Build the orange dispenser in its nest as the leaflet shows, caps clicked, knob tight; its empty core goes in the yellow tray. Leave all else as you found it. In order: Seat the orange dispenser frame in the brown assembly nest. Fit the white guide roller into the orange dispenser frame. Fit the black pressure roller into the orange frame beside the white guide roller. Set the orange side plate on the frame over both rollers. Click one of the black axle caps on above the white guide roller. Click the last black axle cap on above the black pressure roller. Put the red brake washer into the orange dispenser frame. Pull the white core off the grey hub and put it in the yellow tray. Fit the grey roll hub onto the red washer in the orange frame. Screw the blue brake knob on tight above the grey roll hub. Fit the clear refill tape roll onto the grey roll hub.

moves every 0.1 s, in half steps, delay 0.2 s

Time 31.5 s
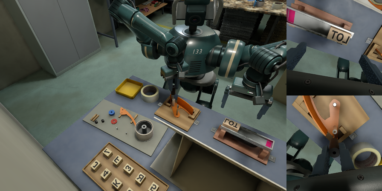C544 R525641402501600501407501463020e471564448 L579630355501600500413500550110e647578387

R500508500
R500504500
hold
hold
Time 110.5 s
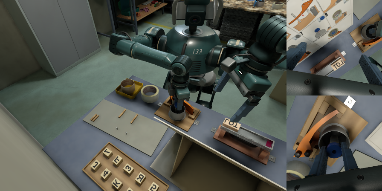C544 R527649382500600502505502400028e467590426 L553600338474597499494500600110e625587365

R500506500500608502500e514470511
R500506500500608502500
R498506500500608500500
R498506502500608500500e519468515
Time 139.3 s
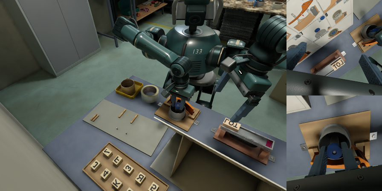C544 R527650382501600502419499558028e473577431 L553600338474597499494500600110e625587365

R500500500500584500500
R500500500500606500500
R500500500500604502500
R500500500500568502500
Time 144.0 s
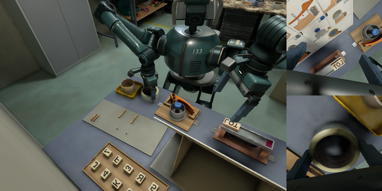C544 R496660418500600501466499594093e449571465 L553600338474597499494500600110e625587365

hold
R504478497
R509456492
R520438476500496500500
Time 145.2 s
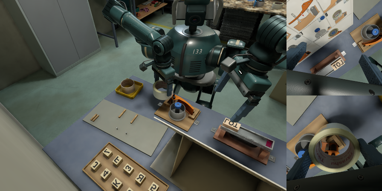C544 R514637398501600502453499588093e462566453 L553600338474597499494500600110e625587365

R548500444498488498500
R533502461500492498500
R522500475500496500500
R512500487
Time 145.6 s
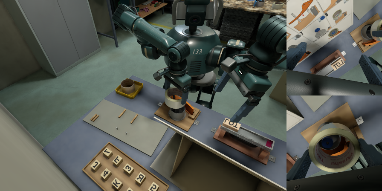C544 R525637384501600502444499583093e474568439 L553600338474597499494500600110e625587365

hold
hold
hold
hold
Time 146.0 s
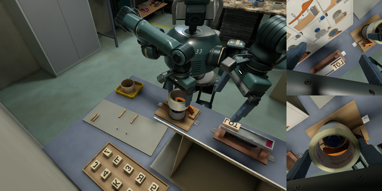C544 R527637382500600502443499582093e477570436 L553600338474597499494500600110e625587365

R498516498
R496534499
R496536499
R498528500
R500522500
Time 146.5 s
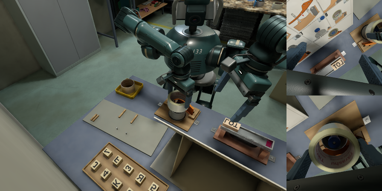C544 R527642382500600502443499582093e477571435 L553600338474597499494500600110e625587365

R500520500
R500512500500498500500
hold
hold
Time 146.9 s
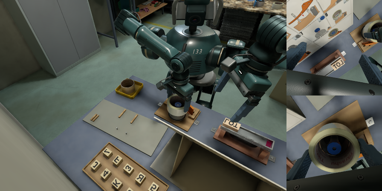C544 R527646382500600502443499582093e476572434 L553600338474597499494500600110e625587365

R500512500
R500522500
R498534500
R498538498
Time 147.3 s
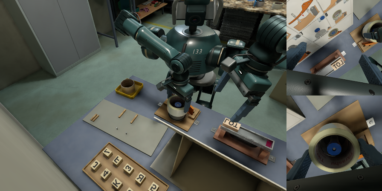C544 R527648382500600501443499582093e476573433 L553600338474597499494500600110e625587365

R498536498
R500532500
R500526500
R498522500
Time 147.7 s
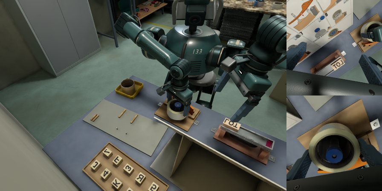C544 R527654382500600502443499582093e476575431 L553600338474597499494500600110e625587365

hold
R498516500
hold
hold
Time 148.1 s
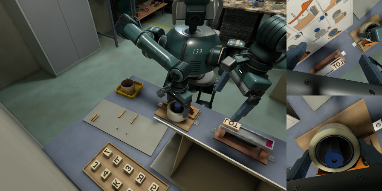C544 R527656382500600501443499582093e476575431 L553600339474597499494500600110e625587365

R498508500
R498502500500500500517
hold
hold
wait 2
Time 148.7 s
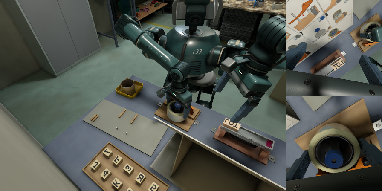C544 R527656382500600501443499582107e476575431 L553600338474597499494500600110e625587365

hold
R500476500
R500450500
R500422500
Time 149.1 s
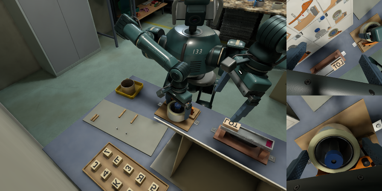C544 R527654382500600501443499582110e476575432 L553600338474597499494500600110e625587365

R496408503
R476408515
R454420527
R442438536e460476555
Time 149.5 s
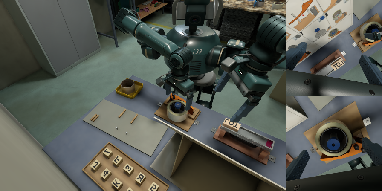C544 R525636383500600501443499582110e475569438 L553600338474597499494500600110e625587365

R442454536
R456472527
R473482516
R487492507
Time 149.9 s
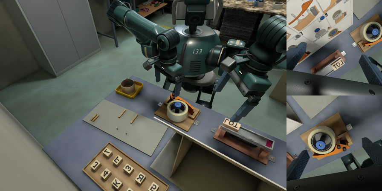C544 R513626390501600501443500582110e466566448 L553600338474597499494500600110e625587365

R496498503
hold
hold
hold
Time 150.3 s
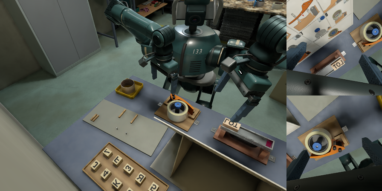C544 R512625391500600501443499582110e465566450 L553600338474597499494500600110e625587365

hold
hold
hold
hold
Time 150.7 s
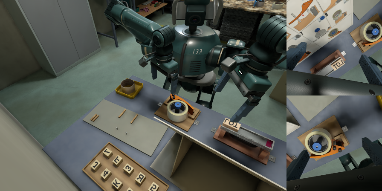C544 R512625391500600501443499582110e465566450 L553600338474597499494500600110e625587365

hold
hold
hold
hold
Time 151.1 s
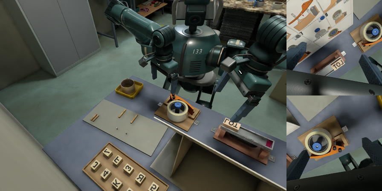C544 R512625391500600501443499582110e465566450 L553600338474597499494500600110e625587365

done
